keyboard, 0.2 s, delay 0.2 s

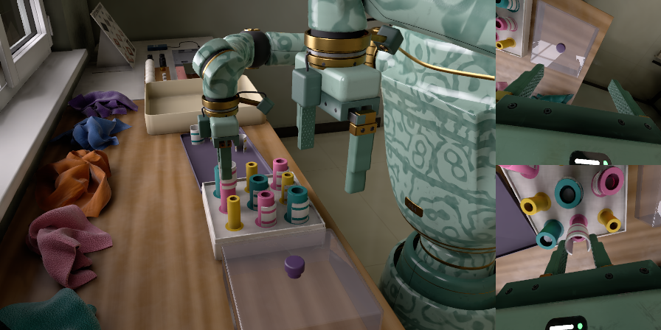R -56 409 759, 0 100 1, 18 1 -98, 37. L 93 243 469, 0 100 0, 34 0 -94, 110. Base. Camera 552, -1 47 88, 100 2 0

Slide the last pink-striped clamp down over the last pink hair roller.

R> f25 x3
